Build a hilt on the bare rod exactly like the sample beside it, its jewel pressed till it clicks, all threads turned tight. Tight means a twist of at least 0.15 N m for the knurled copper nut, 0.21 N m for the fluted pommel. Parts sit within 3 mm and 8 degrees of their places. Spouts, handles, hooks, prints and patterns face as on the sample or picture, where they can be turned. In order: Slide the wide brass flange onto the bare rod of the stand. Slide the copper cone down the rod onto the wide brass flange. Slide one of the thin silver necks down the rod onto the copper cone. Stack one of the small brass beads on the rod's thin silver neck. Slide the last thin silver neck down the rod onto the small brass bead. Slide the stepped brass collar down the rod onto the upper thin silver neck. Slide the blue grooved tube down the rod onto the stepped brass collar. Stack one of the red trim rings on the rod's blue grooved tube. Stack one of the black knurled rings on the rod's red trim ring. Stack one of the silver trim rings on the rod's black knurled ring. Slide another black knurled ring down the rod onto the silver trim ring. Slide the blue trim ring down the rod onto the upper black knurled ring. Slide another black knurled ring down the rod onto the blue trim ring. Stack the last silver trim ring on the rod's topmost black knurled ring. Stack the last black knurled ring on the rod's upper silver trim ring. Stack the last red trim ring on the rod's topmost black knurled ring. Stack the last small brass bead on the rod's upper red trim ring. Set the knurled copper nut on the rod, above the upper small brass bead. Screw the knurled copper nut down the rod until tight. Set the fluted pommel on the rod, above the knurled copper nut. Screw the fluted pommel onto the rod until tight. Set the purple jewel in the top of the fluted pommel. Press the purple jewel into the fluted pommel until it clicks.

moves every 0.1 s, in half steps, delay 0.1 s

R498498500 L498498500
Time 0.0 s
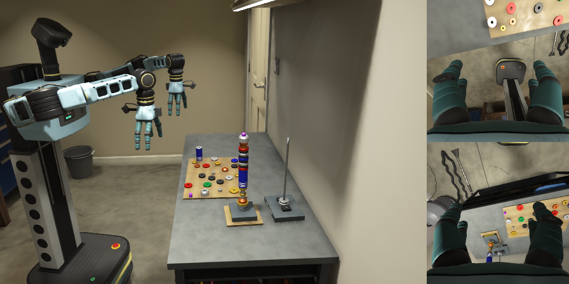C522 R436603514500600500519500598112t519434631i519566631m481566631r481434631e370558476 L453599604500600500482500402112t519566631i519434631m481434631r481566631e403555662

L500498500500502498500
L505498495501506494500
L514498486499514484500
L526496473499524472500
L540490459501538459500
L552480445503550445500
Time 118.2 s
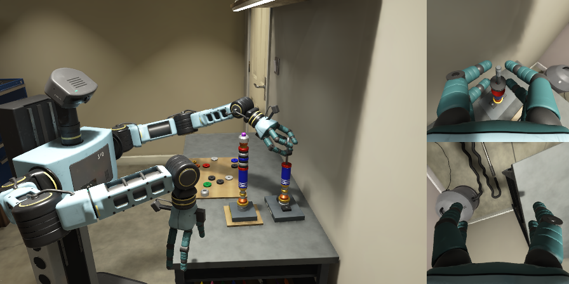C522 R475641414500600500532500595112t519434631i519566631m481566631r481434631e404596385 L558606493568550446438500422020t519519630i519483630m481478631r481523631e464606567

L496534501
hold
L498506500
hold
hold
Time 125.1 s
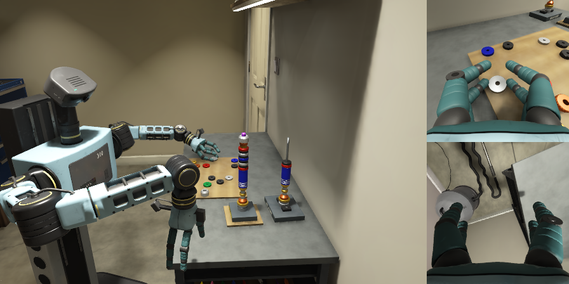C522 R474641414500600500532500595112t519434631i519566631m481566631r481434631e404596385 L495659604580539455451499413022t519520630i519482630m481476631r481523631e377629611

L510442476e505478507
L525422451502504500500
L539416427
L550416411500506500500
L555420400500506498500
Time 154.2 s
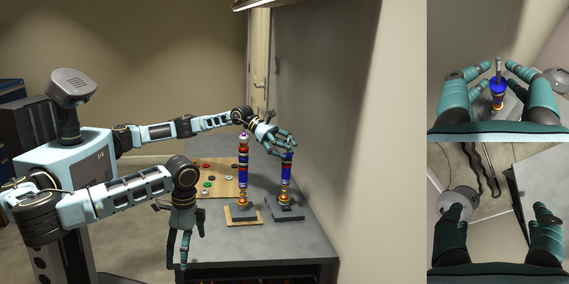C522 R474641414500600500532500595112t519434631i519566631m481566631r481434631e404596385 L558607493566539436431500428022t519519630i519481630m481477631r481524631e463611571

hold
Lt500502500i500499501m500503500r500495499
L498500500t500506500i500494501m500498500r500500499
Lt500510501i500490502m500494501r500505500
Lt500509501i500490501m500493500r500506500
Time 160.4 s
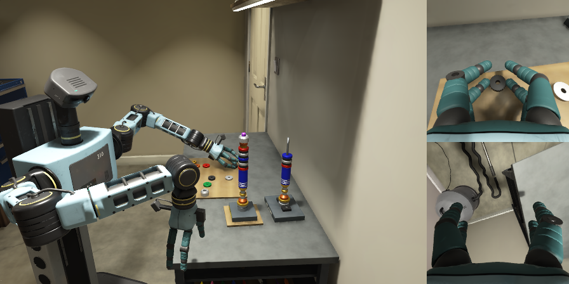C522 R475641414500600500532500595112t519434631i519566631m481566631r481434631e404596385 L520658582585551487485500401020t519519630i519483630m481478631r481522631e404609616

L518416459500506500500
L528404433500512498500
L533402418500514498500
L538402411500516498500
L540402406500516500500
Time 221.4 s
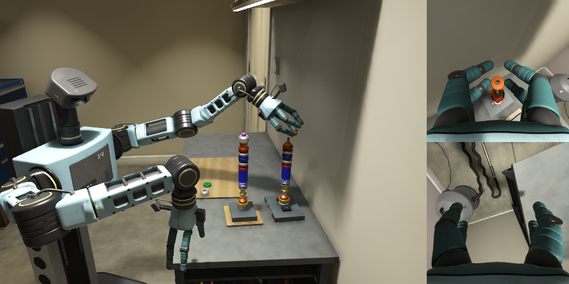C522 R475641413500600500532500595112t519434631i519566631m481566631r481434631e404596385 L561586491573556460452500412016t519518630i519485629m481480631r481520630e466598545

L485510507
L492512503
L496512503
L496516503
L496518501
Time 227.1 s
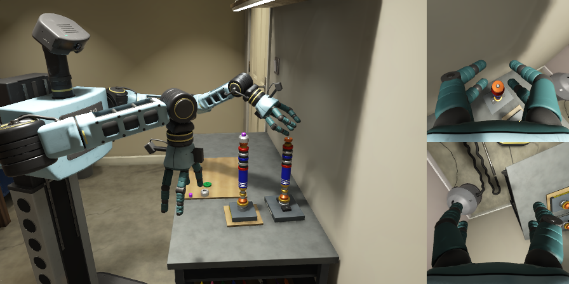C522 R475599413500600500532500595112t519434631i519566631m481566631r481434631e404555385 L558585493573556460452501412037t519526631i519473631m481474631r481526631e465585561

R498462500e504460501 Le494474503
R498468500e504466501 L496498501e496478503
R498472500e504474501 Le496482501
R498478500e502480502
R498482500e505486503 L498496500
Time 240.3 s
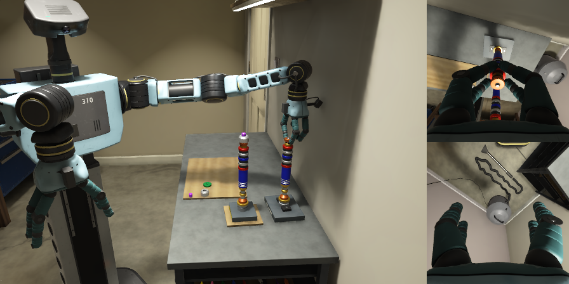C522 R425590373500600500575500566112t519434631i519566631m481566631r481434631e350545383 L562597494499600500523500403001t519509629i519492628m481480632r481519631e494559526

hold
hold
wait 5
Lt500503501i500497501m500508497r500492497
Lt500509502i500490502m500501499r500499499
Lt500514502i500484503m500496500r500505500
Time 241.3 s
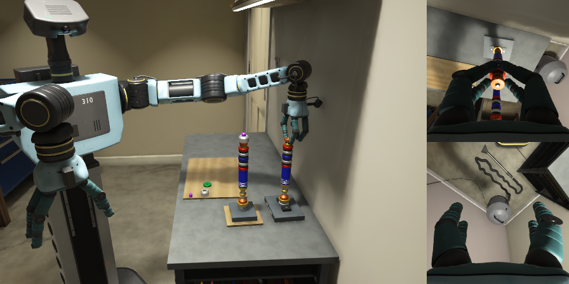C522 R425590373500600500575500566112t519434631i519566631m481566631r481434631e350545383 L562596494500600500523500403004t519511629i519491629m481480631r481519631e494560527

Lt500513501i500486502m500495500r500506500
Lm500495499r500506499
Lr500503499
Li500498500m500499500r500501500
hold
L494498503500484500500
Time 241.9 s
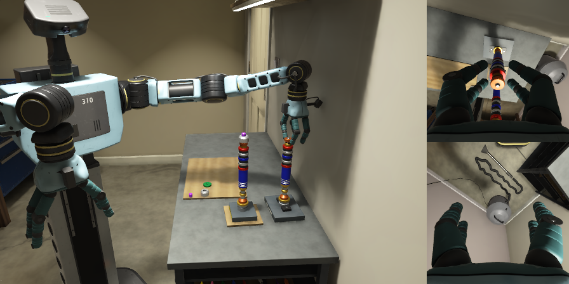C522 R425590373500600500575500566112t519434631i519566631m481566631r481434631e350545383 L562597494500600500523500403033t519525631i519476631m481475631r481526631e494560527

L493498505500464500500
L491498509500436500500
L488498514500410500500
L484498515500388500500
L480498515500372500500
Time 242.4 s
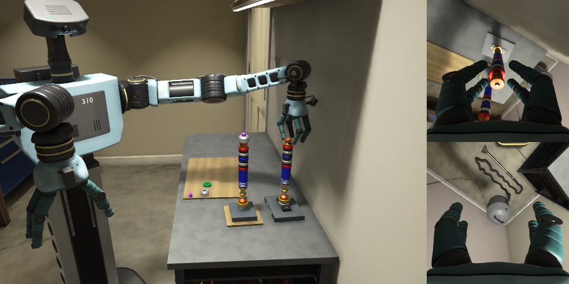C522 R425590373500600500575500566112t519434631i519566631m481566631r481434631e350545383 L561597496500600500552500414034t519525631i519475631m481475631r481526631e494560529

L478498512500364500500
L475498508500360500500
L472498504500360500500
L474498500500358500500
L475498496500358500500
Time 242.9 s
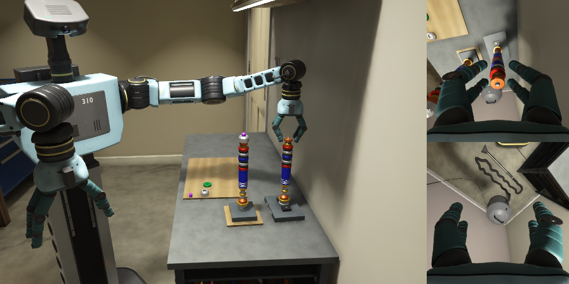C522 R425590373500600500575500566112t519434631i519566631m481566631r481434631e350545383 L557596498500600500600500493034t519525631i519475631m481475631r481526631e494563535

L476498492500358500500
L478498487500360500500
L481498483500360500500
L485498480498358500500
L489498480498358500500
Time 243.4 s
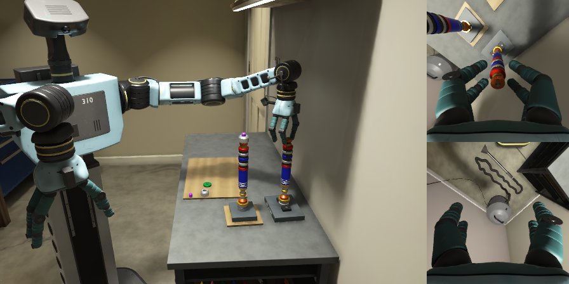C522 R425590373500600500575500566112t519434631i519566631m481566631r481434631e350545383 L553596496500600501558499582034t519525631i519475631m481475631r481526631e493565538

L493498481500364500500
L497498480500374500500
L499498484500394500500
L500498488500416498500
L501498492500446498500
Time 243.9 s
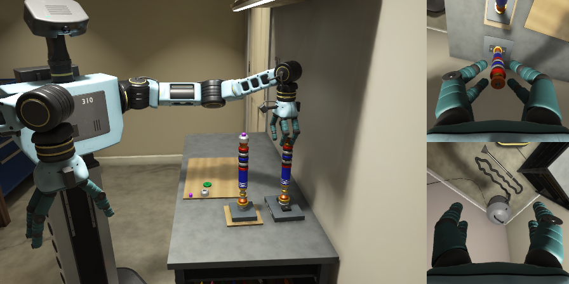C522 R425590373500600500575500567112t519434631i519566631m481566631r481434631e350545383 L552596492500600500467499595034t519525631i519475631m481475631r481526631e494566534

hold
L498498498500490500500
L496498501
hold
hold
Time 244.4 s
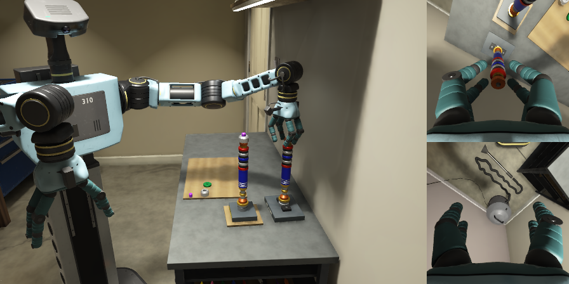C522 R425590373500600500575500566112t519434631i519566631m481566631r481434631e350545383 L553596491500600501446499584034t519525631i519475631m481475631r481526631e494566533

Lt500491500i500509500m500510500r500490500
L496498501498498498500t500488500i500512500m500512500r500488500
L496498501498500498500t500489500i500511500m500511500r500488500
L496498501498506498500t500500499i500503499m500504498r500496498
L494500503500522500500t500501498i500503497m500507496r500492496
L495500507500542500500m500508496
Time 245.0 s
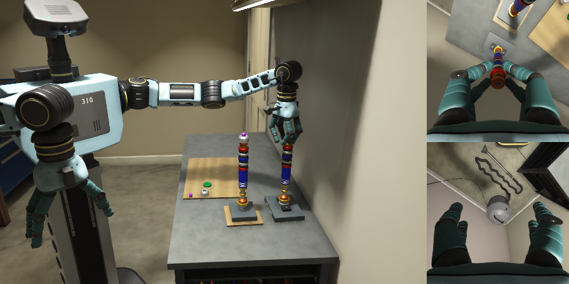C522 R425590373500600500575500566112t519434631i519566631m481566631r481434631e350545383 L553596491500600500447501585014t519516630i519486631m481481632r481520632e494567533

L494498511500570500500
L492498515500596500500
L495498519500616500500
L498498523500630500500i500499501
L504498522500636500500
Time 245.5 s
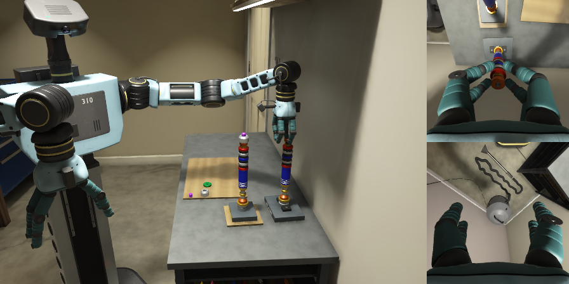C522 R425590373500600500575500567112t519434631i519566631m481566631r481434631e350545383 L552597493500600500505500600012t519516629i519488628m481481631r481520631e494566536

L507498521502640498500
L511498518502640498500
L514498514500642498500
L516498510500642500500
L519498505500640500500
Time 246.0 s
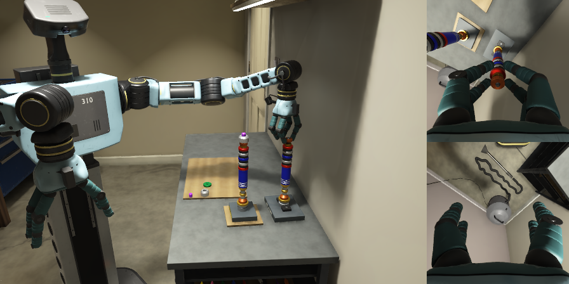C522 R425590373500600500575500566112t519434631i519566631m481566631r481434631e350545383 L555597497500600499587500549013t519516629i519487629m481481631r481520631e493565538

L518498501502640498500
L518498497502640498500
L517496493500642498500r500493498
L516496489500640498500
L512496486500634498500
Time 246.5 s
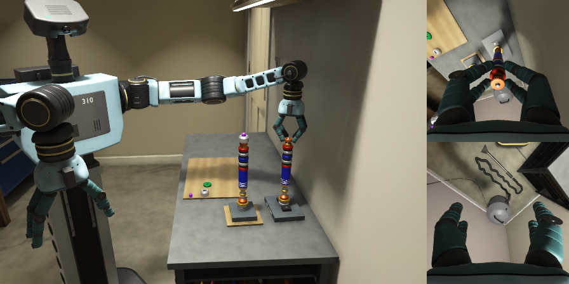C522 R426590373500600500575500567112t519434631i519566631m481566631r481434631e350545383 L559597497499600500588500452013t519516629i519487629m481480631r481519631e494562533

L510498484500624498500
L506498485500602498500
L502496488500578498500
L499496492500548498500
hold
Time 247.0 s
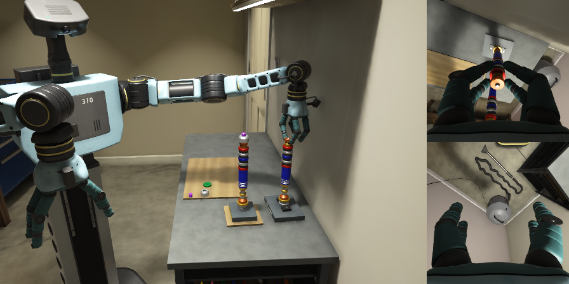C522 R425590373500600500575500566112t519434631i519566631m481566631r481434631e350545383 L562597494500600500529500404013t519516629i519487629m481480631r481519631e494560527

L496498499
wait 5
Lm500508498
Lt500503501i500497501m500504499r500497499
Lt500507502i500491502m500498500r500503500
Lt500509502i500489502m500495500r500506501
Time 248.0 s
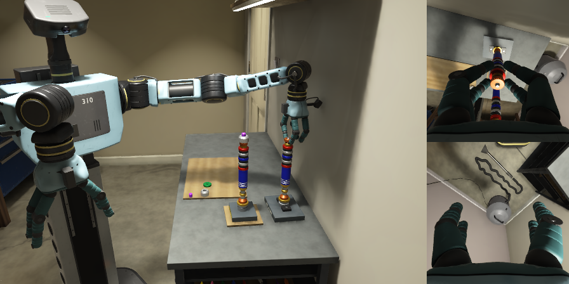C522 R425590373500600500575500566112t519434631i519566631m481566631r481434631e350545383 L562597494500600500523500403016t519517630i519485630m481480631r481520631e494560527

Li500491501m500495500r500506500
Lr500504500
hold
hold
L494498503500494500500
L495498505500478500500
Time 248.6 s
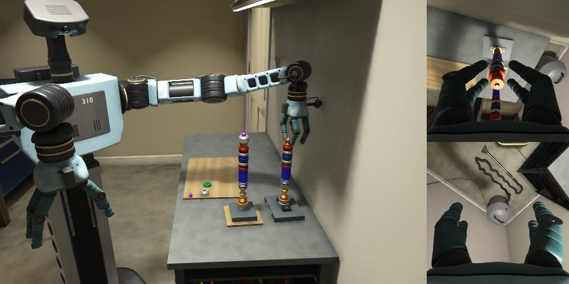C522 R425590373500600500575500566112t519434631i519566631m481566631r481434631e350545383 L562597494500600500523500403034t519525631i519475631m481474631r481525631e494560527

L493498507500454500500
L490498512500426500500
L486498514500400500500
L482498517500380500500
L480498513500368500500
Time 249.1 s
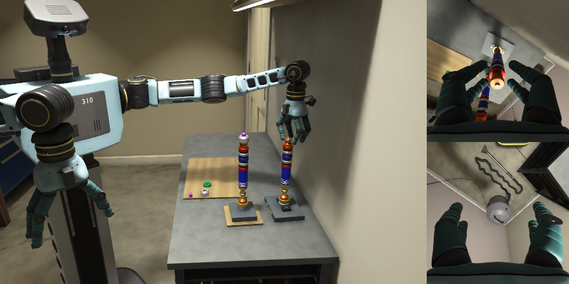C522 R425590373500600500575500566112t519434631i519566631m481566631r481434631e350545383 L561597496500600500557500418034t519525631i519475631m481474631r481525631e494561530

L478498512500362500500
L475498506500360500500
L474498502498360500500
L473498498498358500500
L475498494498358500500
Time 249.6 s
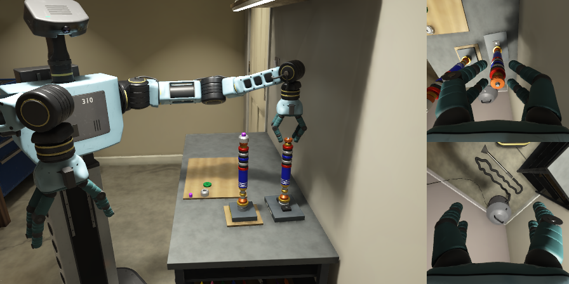C522 R425590373500600500575500566112t519434631i519566631m481566631r481434631e350545383 L557597498501600500600499502034t519525631i519475631m481474631r481525631e494564536

L476498490498358502500
L479498485498360502500
L483498482498360502500
L487498480500360500500
L491498479500360500500
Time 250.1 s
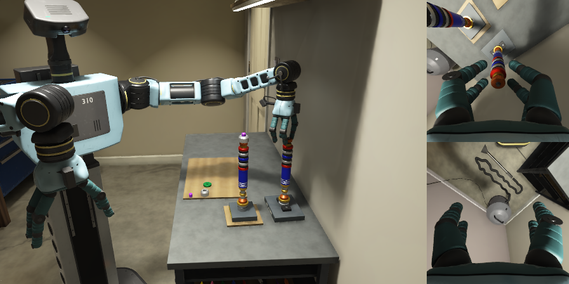C522 R425590373500600500575500566112t519434631i519566631m481566631r481434631e350545383 L553597495500600500551500586034t519525631i519475631m481474631r481525631e493566538

L495498479500368500500
L499498482498380500500
L500498486498402500500
L500498490498428500500
L499498494500458500500
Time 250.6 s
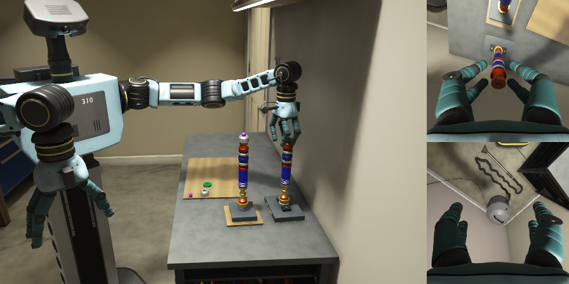C522 R425590373500600500575500567112t519434631i519566631m481566631r481434631e350545383 L553597491500600500463500593034t519525631i519475631m481474631r481525631e494566534

L498498498500480500500
hold
hold
hold
Lt500497500i500502500m500503500r500498500
L496496501500498500500t500488500i500512500m500512500r500488500
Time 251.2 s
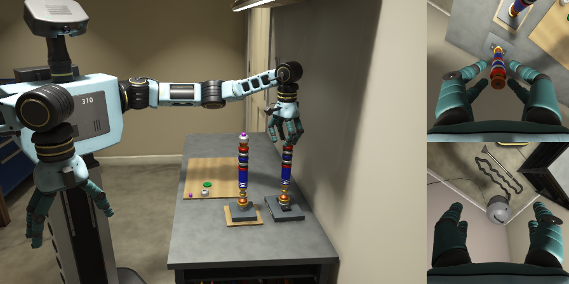C522 R425590373500600500575500566112t519434631i519566631m481566631r481434631e350545383 L553597491500600500446500584034t519525631i519475631m481474631r481525631e494567533

L496496501500500500500t500488500m500512500
L496498501500506500500t500497500i500505500m500506500r500494500
L494498503500522498500t500500499i500502499m500504498r500496498
L495500507500542498500t500500498i500503497m500507496r500493496
L494500511500570500500r500493497
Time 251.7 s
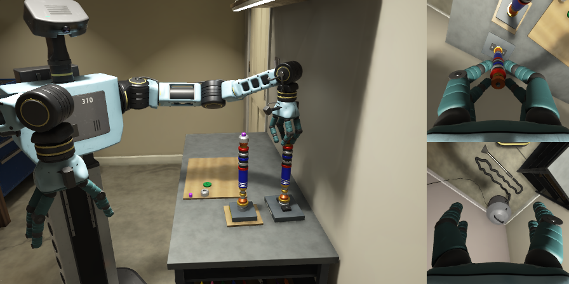C522 R425590373500600500575500566112t519434631i519566631m481566631r481434631e350545383 L553596491500600500452500587016t519516631i519485631m481481632r481521632e494566533

L492498515502596500500
L495498519502616500500
L500498522500630500500m500506498
L504498522500636500500
L507498521500640500500
